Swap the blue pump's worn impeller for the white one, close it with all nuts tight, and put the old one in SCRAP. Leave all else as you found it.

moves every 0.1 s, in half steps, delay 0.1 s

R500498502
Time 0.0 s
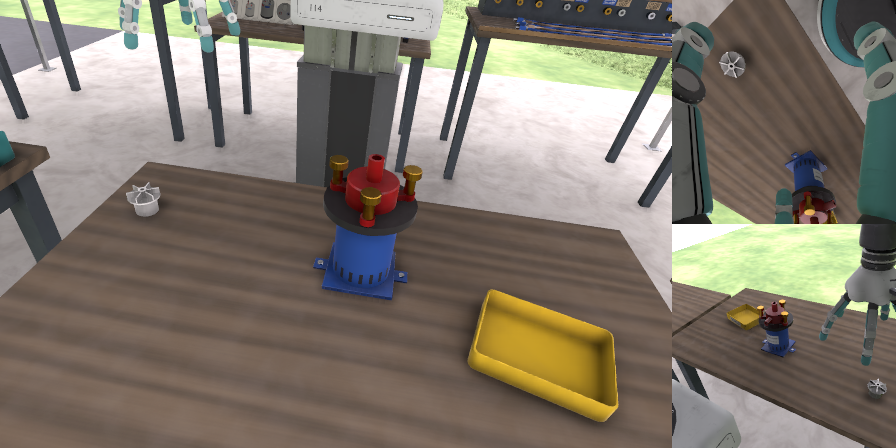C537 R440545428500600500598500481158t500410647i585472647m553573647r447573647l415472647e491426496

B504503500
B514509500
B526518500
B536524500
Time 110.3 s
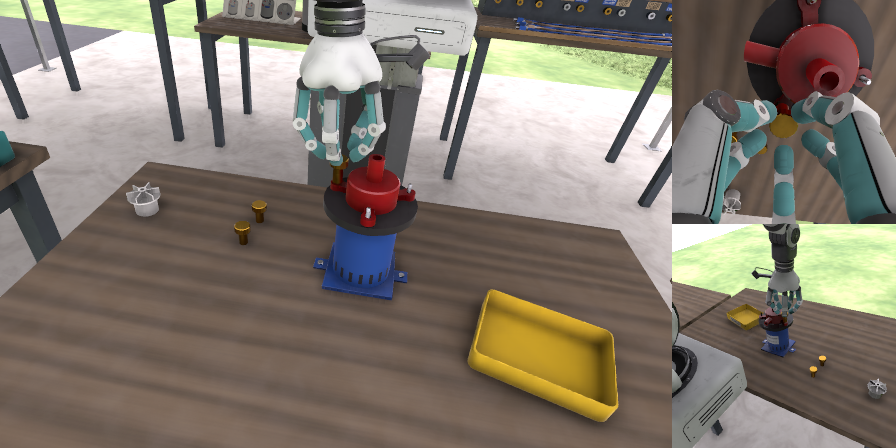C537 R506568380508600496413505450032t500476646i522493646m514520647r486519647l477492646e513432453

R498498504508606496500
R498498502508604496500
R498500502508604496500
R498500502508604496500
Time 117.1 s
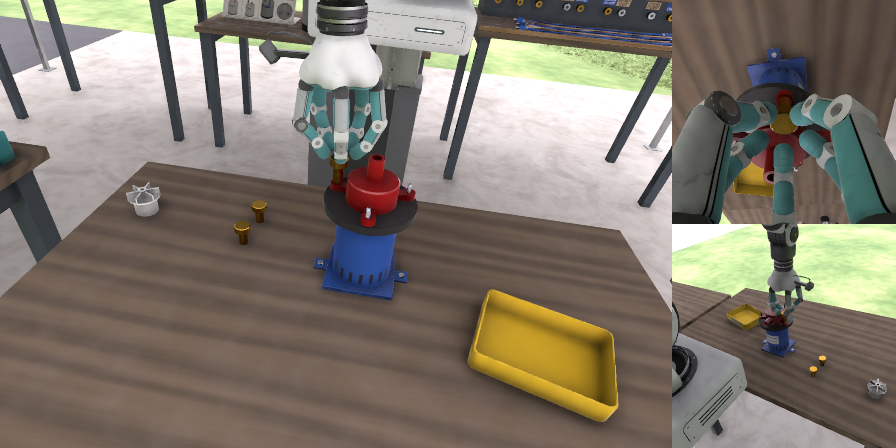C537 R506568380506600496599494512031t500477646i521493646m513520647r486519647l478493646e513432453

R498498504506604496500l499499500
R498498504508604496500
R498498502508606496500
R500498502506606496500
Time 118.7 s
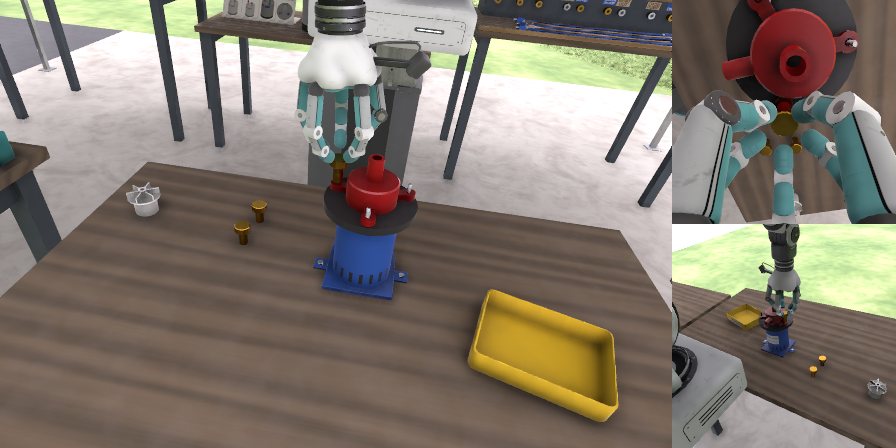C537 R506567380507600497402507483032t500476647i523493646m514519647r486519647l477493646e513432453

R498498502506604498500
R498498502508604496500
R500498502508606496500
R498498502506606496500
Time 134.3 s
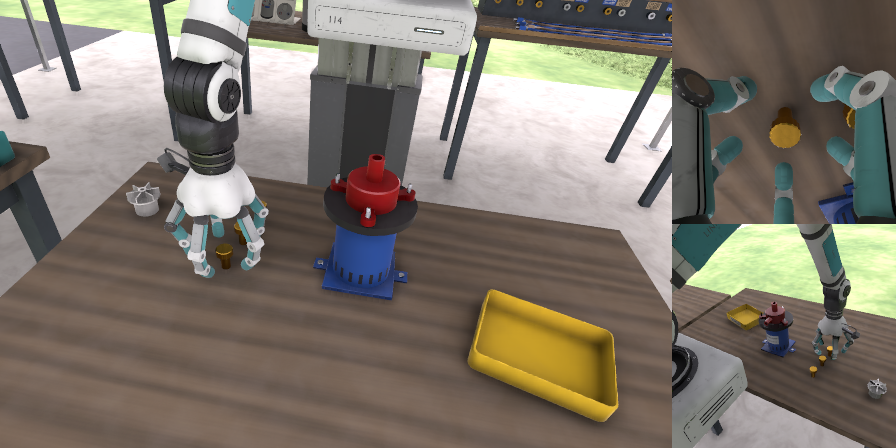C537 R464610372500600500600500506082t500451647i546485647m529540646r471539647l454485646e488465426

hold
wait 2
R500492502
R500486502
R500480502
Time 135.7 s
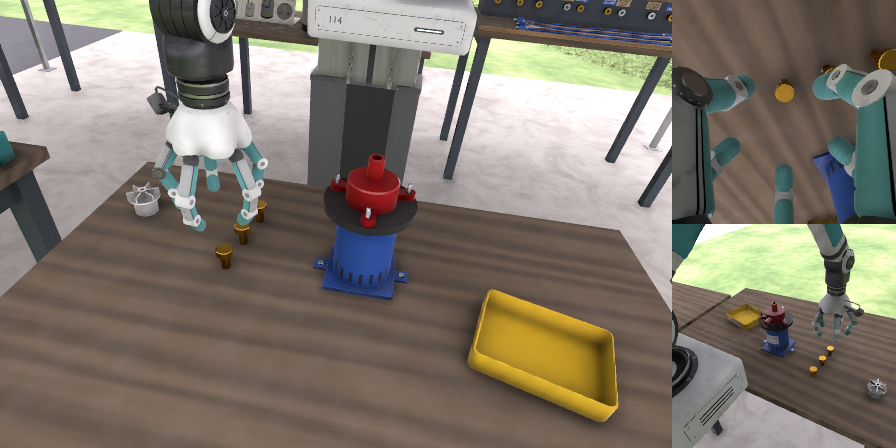C537 R464582372500600500600500499084t500450647i547485647m530540646r470541647l452485646e494447438

R516386501500538500500
R538394503500542500500
R562410504502540498500
R588438505502540498500
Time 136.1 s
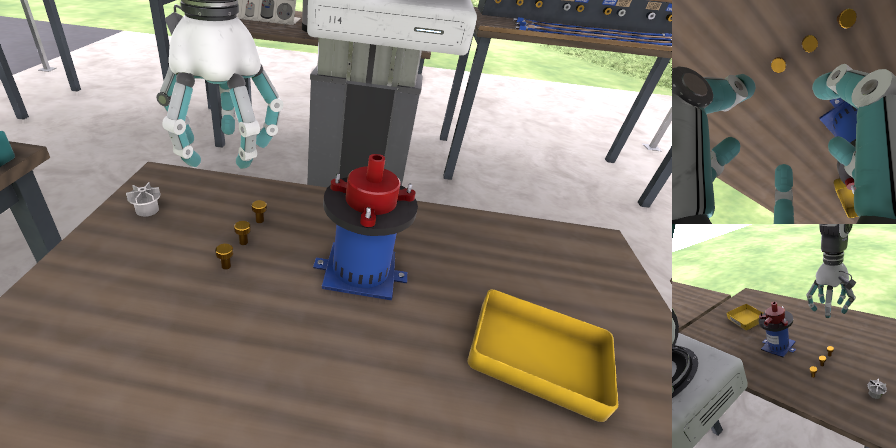C537 R470562372499600499596501473084t500450647i547485647m530540646r470541647l452485646e499438447

R606464504500542500500
R616484506500542500500
R616494506500542498500
R614500506500540498500
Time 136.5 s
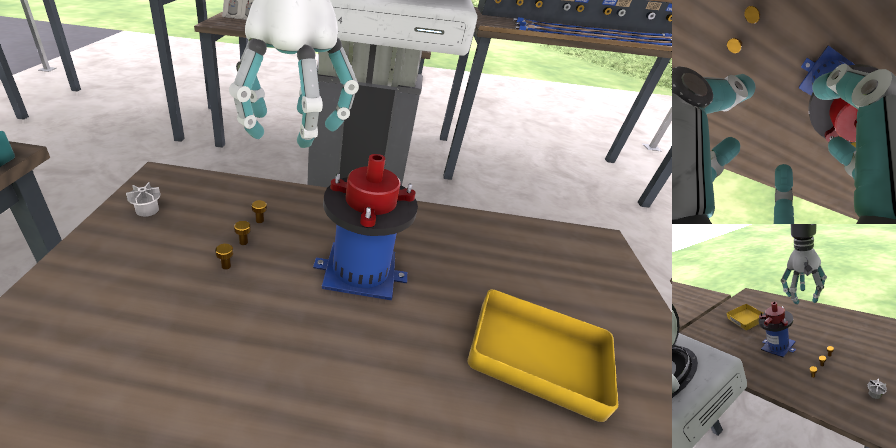C537 R496555373499600500581501441084t500450647i547485647m530540646r470541647l452485646e512432453

R610504506500540498500
R592528507500534498500
R568552505500524498500
R536564503500512498500
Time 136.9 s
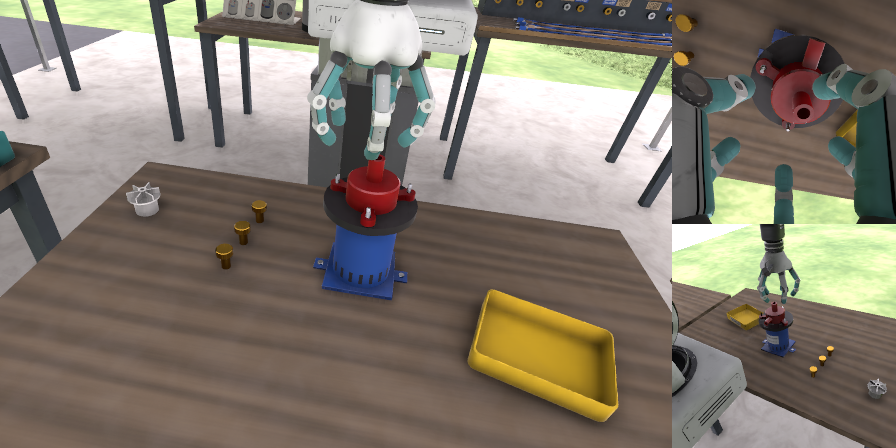C537 R517561373499600500564501423084t500450647i547485647m530540646r470541647l452485646e519433451

R510564502
R498552504
R498538504
R498526504
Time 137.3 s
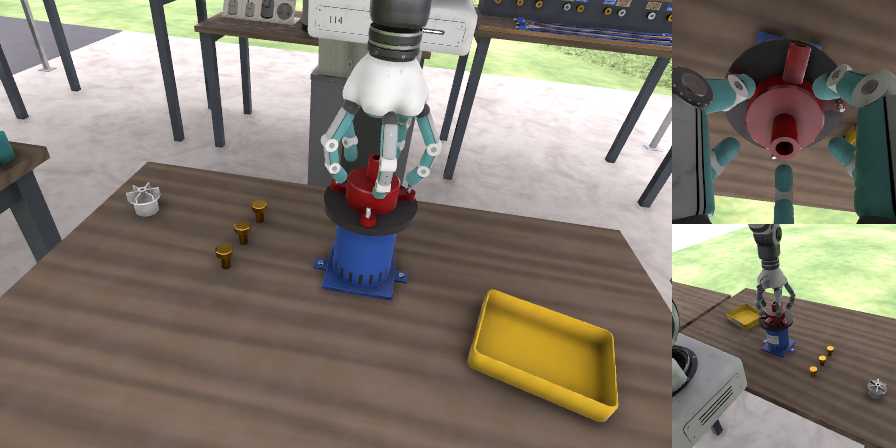C537 R519573373500600500563500422084t500450647i547485647m530540646r470541647l452485646e519437444

R498516502
R498510502
R498506502
hold
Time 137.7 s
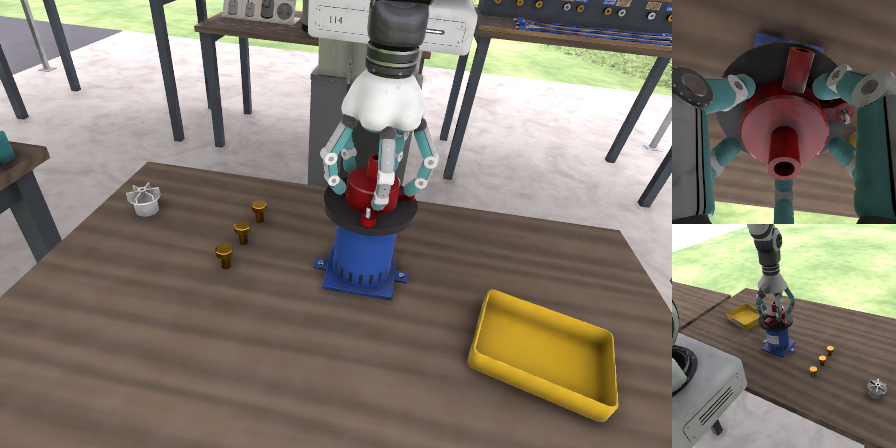C537 R519576373500600500563500422084t500450647i547485647m530540646r470541647l452485646e519438443

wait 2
Rt500504500i497501500m498498500r502497500l503501500
Rt500505500i495501500m497496500r503496500l505501500
Rt500505500r503496500
Rt500505500i495502500m497496500r503496500l505501500
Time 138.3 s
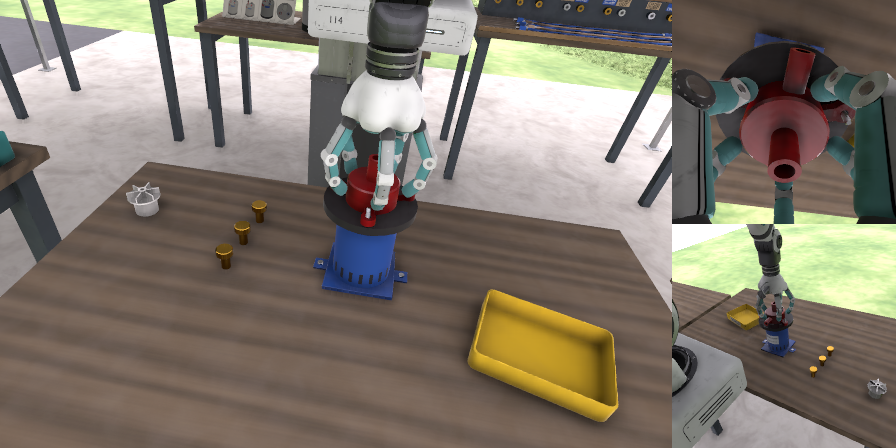C537 R519576373500600500563500422076t500455647i544486647m528538646r473538647l456486646e519438443

Rt500505500i495502500m497496500r503496500l505501500
Rt500506500i495502500m497496500r503496500l504501500
Rt500501500i499500500m500501500r501500500l504502500
Rt500506498i493502498m496495498r505494498l506502498
Rt500514495i481506493m489484494r512484493l518506494
Rt500522491i470509487m482475488r518475487l528509488
R500494502t500523491i469510487m482474488r519474487l529509488
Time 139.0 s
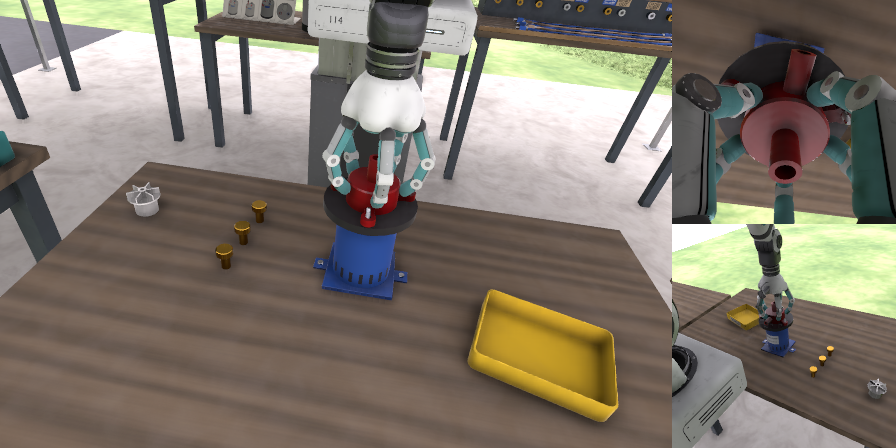C537 R519576373500600500563500422069t500459647i540487646m525535646r475535647l460487646e519438442

R498490502
R498482502i470509487
R498478502
R498474502
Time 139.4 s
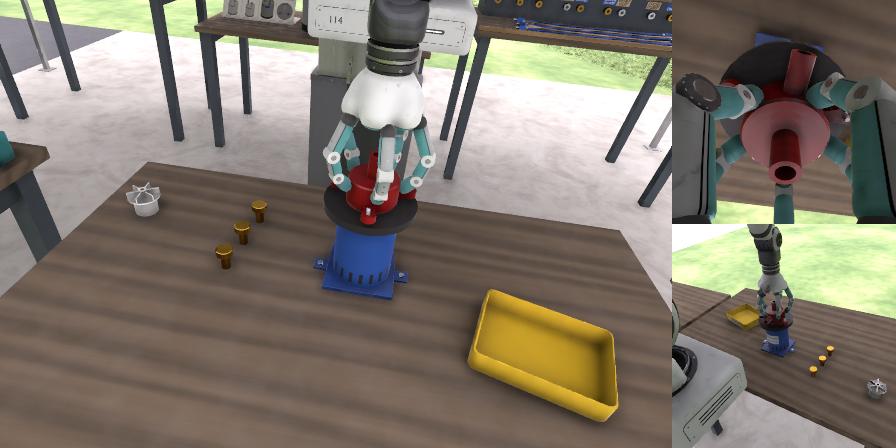C537 R518575373500600500563500422067t500460646i540488646m525534646r475534646l461487646e519438444

R498470502
R498464502
R498456502
R490450488
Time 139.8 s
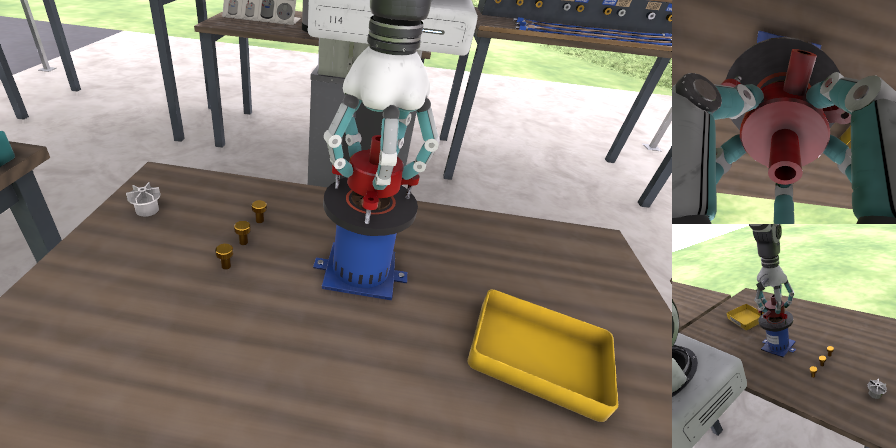C537 R518567373500600500563500422067t500460646i540488646m525534646r475534646l461487646e519434449

R475450467
R458464440
R443484418
R434498404
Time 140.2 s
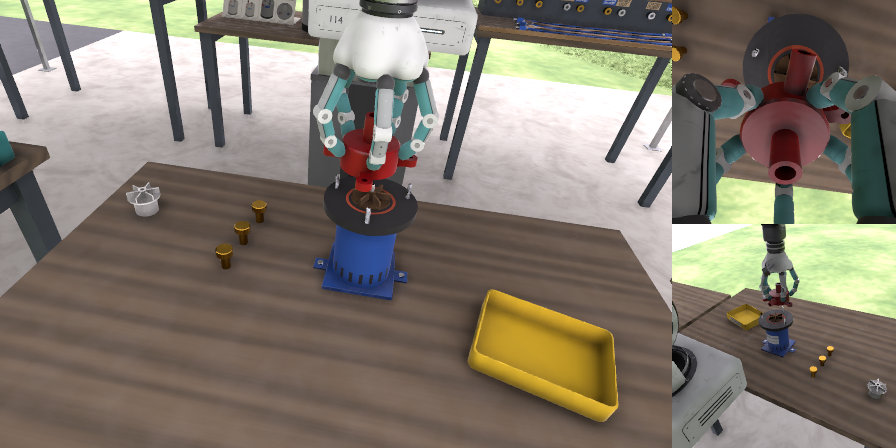C537 R512559364500600500563500422067t500460646i540488646m525534646r475534646l461487646e516437444

R430498401
R430500401
R430508401
R437532410
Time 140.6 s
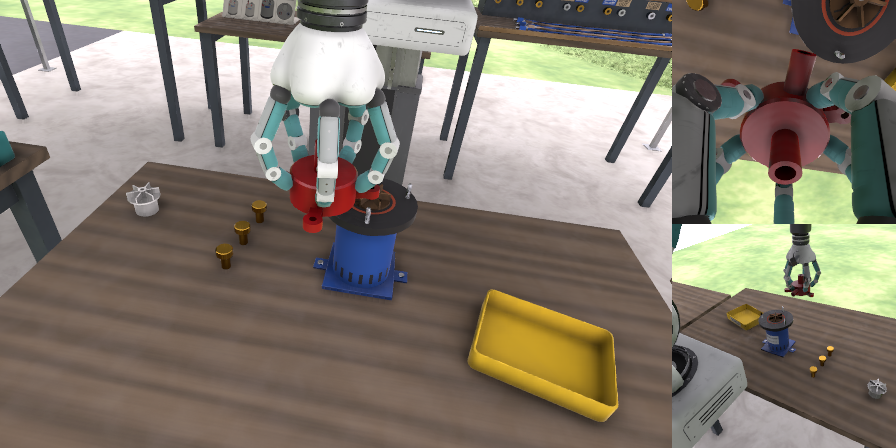C537 R497559341500600501563500422067t500460646i540488646m525534646r475534646l461487646e509452429

R449566428
R466596453
R485614481
R496616498
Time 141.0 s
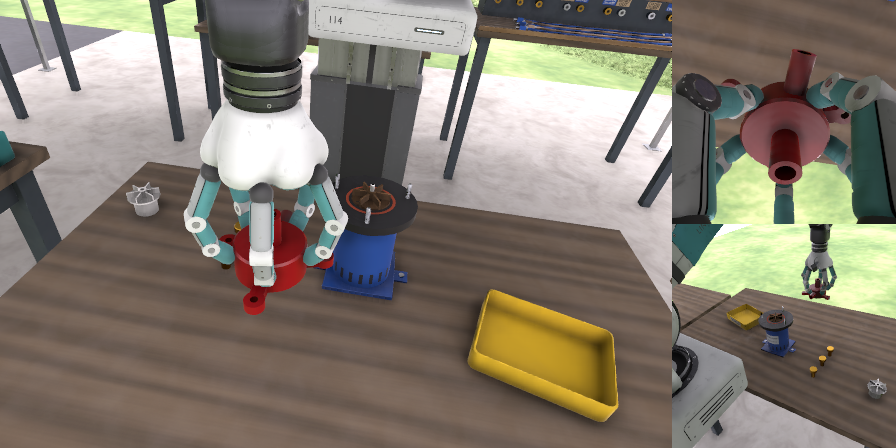C537 R487576327501600501563500422067t500460646i540488646m525534646r475534646l461487646e505472417

R500612502
R500602502
R500586504
R500566502
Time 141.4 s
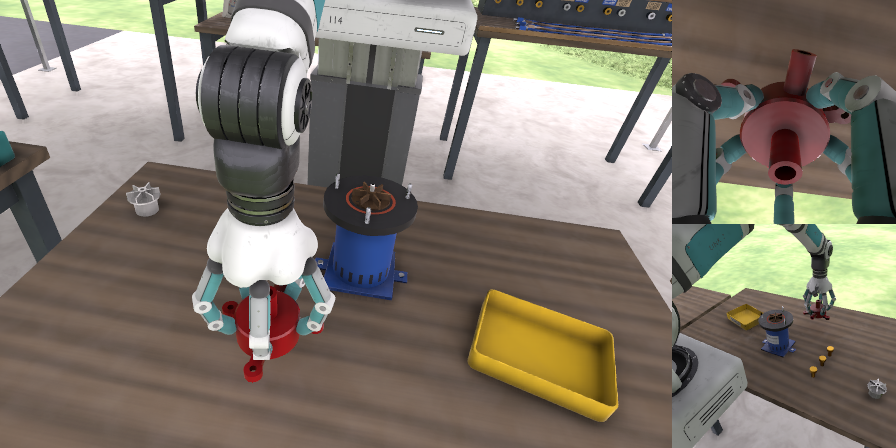C537 R487600327500600501563500422067t500460646i540488646m525534646r475534646l461487646e504485412

R500550502i469508487m483474488l528510488
R500534502
R500520504
R500512502
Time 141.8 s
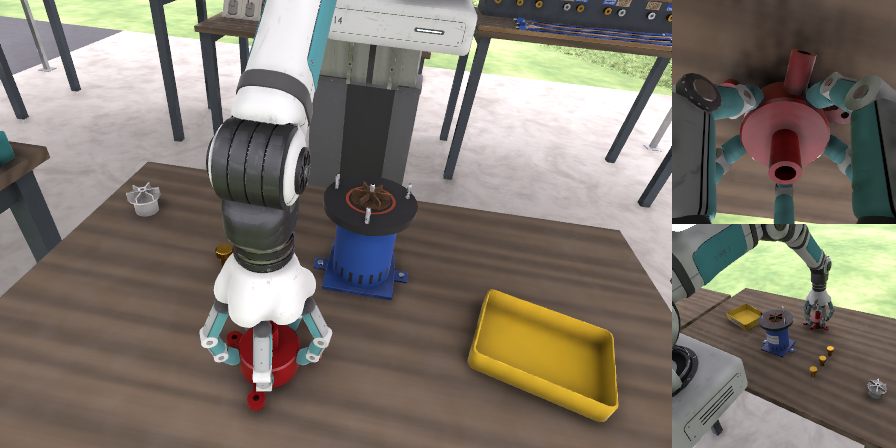C537 R487610327500600500563500422067t500460646i540488646m525534646r476534646l461488646e503490411

R500506502
R498502502
hold
hold
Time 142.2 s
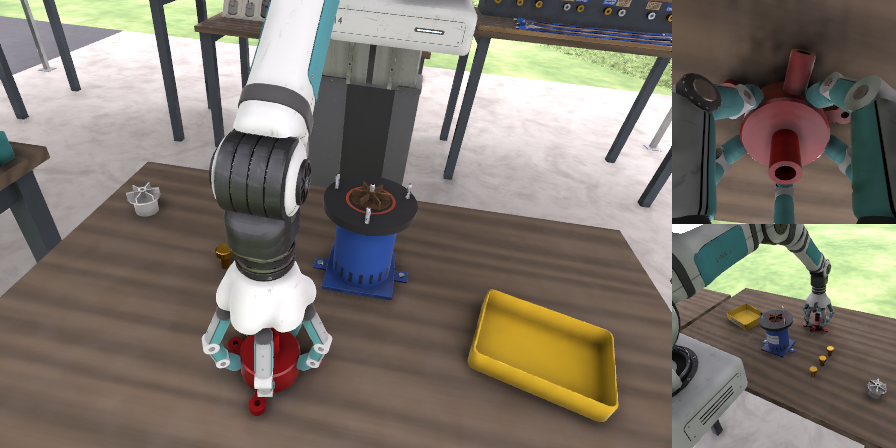C537 R487612327500600500563500422067t500460646i540488646m525534646r476534646l461488646e503492411

hold
R500498502
hold
R502500502
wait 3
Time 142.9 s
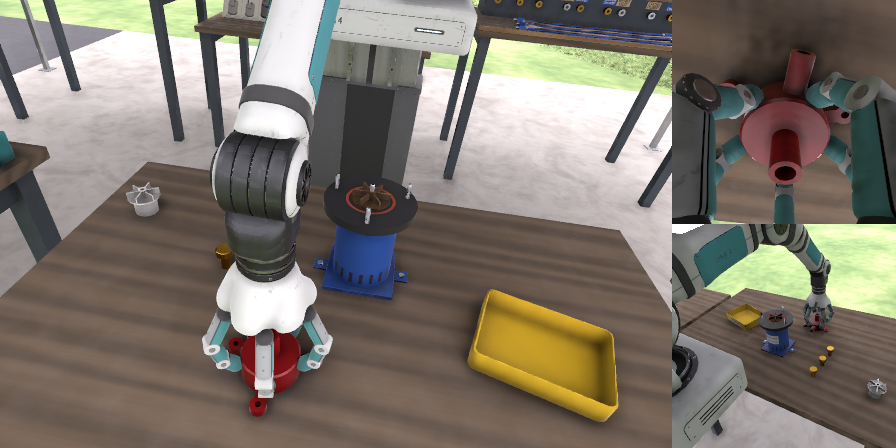C537 R488612327500600500563500422067t500460646i540488646m525534646r476534646l461488646e504492410

Rt500511496i484504495m491486495r510487495l515504495
Rt500500501i499500500m500499500r500499500l501500500
Rt500499500i501500500m500501500r500501500l499500500
Rm500501500r500501500
Rt500500499r500501500
Rt500499500i500499500m501500500l499500500
Rt500496500i503499500m502503500r498503500l496499500
Rt500496500i504498500m503503500r497503500
Ri503499500m502502500
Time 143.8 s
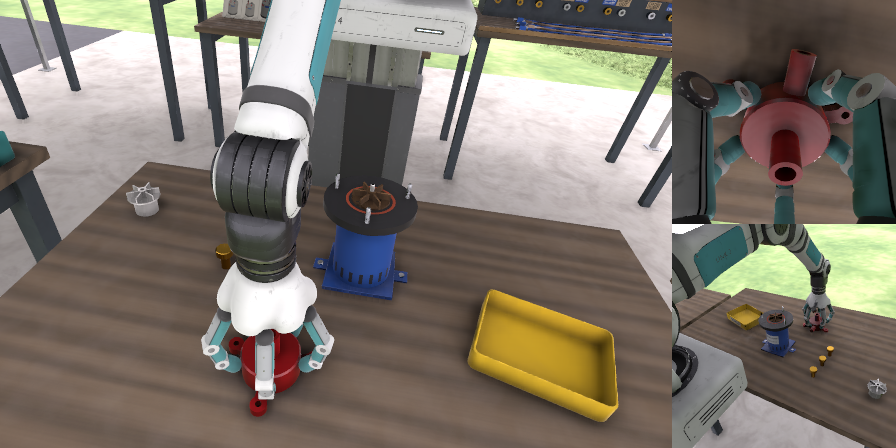C537 R488612327500600500563500422074t500456646i543486646m527537646r474537646l458487646e504492410

Rm500501500r499500500
Rt500499500m499500500l499499500
hold
R498494502
R498488502
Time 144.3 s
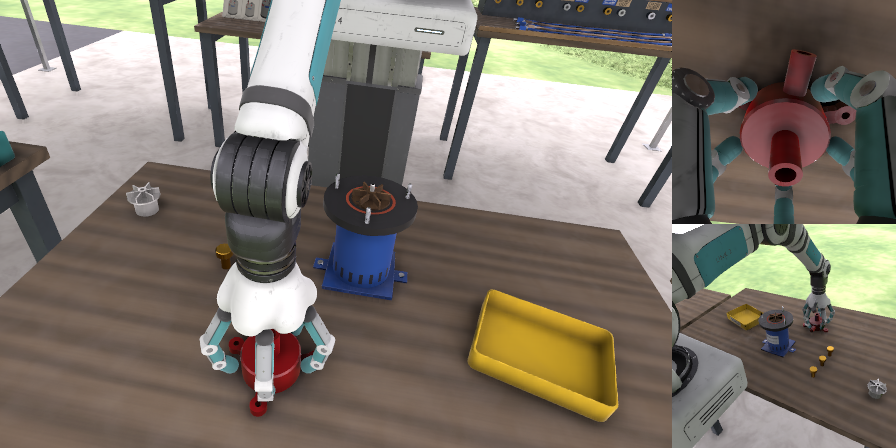C537 R488612327500600500563500422079t500453646i545486646m528539646r472538646l455485646e504492410

R498482504
R500472502
R500464502
R500458502
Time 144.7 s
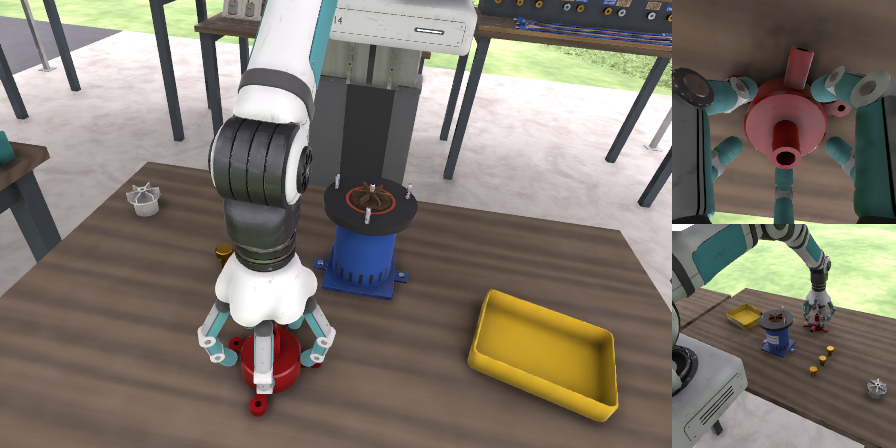C537 R488607327500600500563500422079t500453646i545486646m528539646r472538646l455485646e504488411

R498464502
R498480502
hold
hold
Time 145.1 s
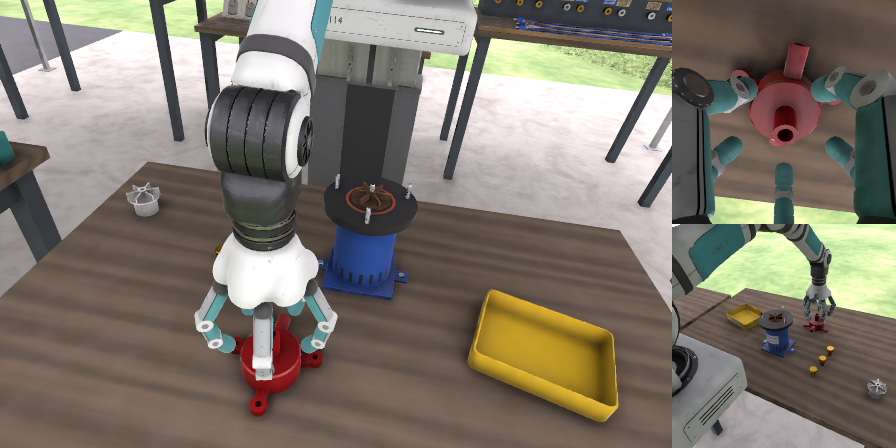C537 R488602327500600500563500422079t500453646i545486646m528539646r472538646l455485646e504485412

hold
R500478504t500503500i497501500m499498500r502498500l503501500
R500454504t500507500i494502500m497495500r504495500l506502500
R498432502t500510500i491503500m495492500r506492500l509503500
R498420502t500511500i489503500m494491500r506491500l510503500
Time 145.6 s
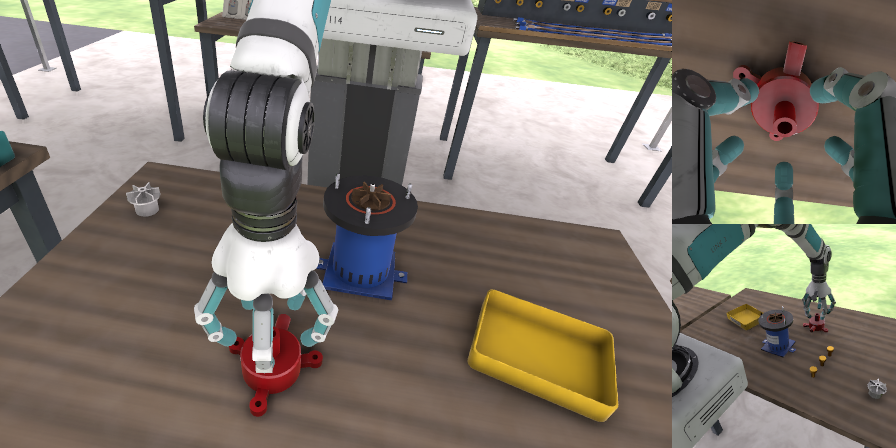C537 R488598327500600500563500422074t500455646i543486646m527537646r474537646l457486646e504482413

R500404506502498500500t500511500i489503500m493491500r507491500l510503500
R504392512502496502500t500510500i489503500m493491500r506491500l510503500
R517392531502492502500t500505500i495502500m497497500r503496500l504501500
R530402553502490502500t500503500i496502500m498497500r503496500l504501500
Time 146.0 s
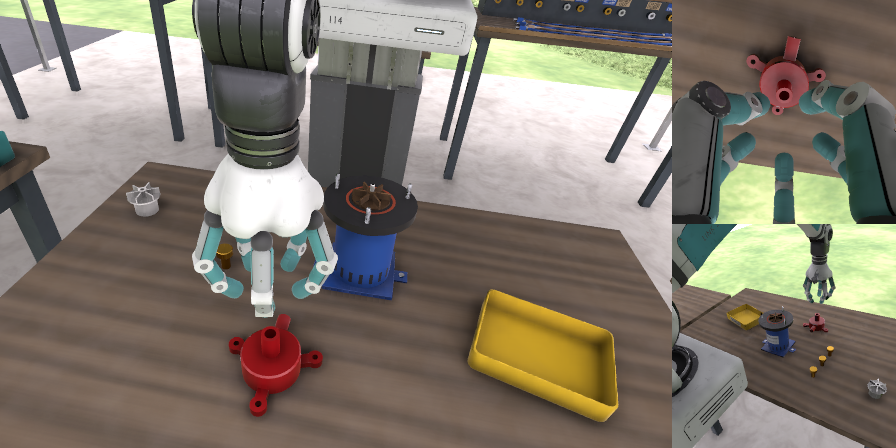C537 R489575329499600500565501424045t500470646i529490647m518526646r482525647l470490646e506465420

R545428576502488502500t500502499i497501499m498497499r502497499l503501499
R554456594502488502500t500509496i488504494m493489495r508489494l512504495
R560480602502490502500t500500501i499500500m499499500r500499500l501501500
R560494604504490502500t500503499i494502498m497496498r503495498l505502498
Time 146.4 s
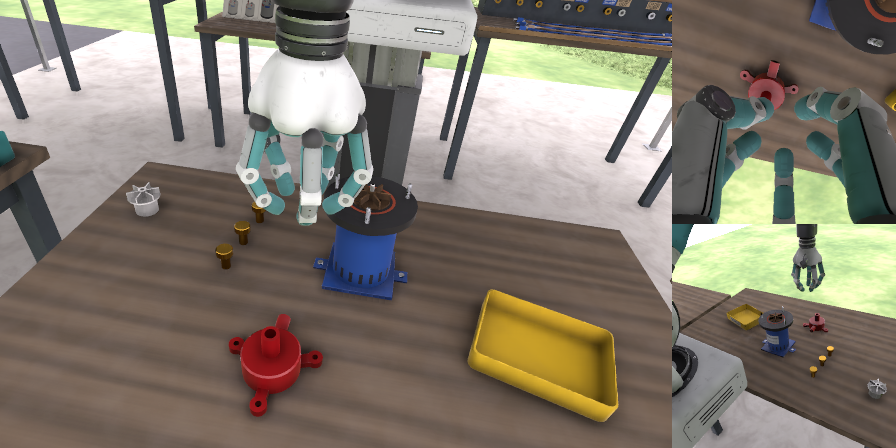C537 R499561346497600501571503430031t500476644i522493644m514519644r487518644l477492644e513445435

R558500602504488502500t500496502i505498503m503504503r497505503l496499503
R554500594504490500500
R547502582504492500500m502503502
R539508567502494500500
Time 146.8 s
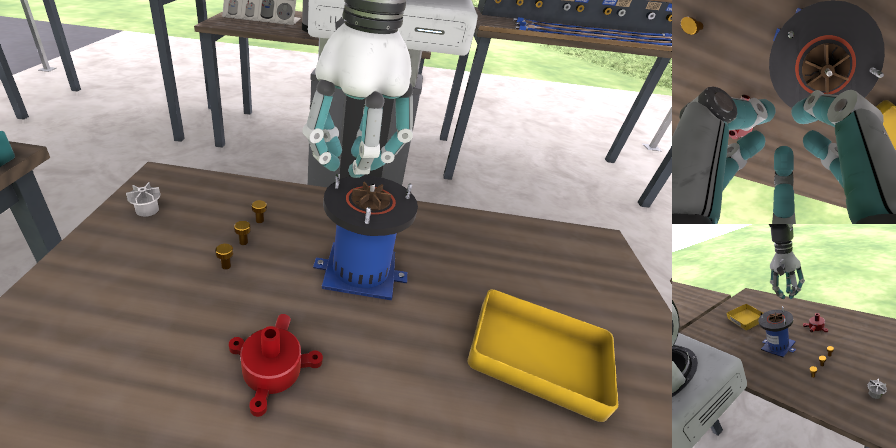C537 R512562367496600503576505435038t500473646i525492646m516522646r485521646l474492646e518435447

R524520543
R511528524
R502520510
R500506504
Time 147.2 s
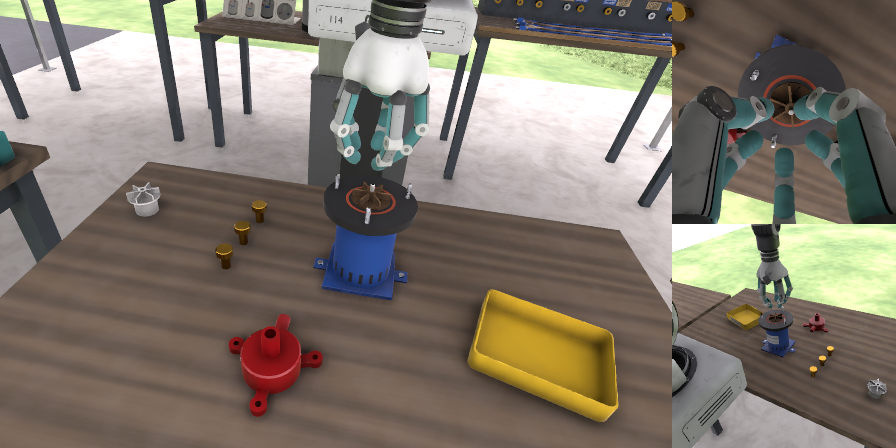C537 R517566375496600503577505437039t500473646i526491646m516523646r484522646l474492647e520435448

hold
R498498504
hold
hold
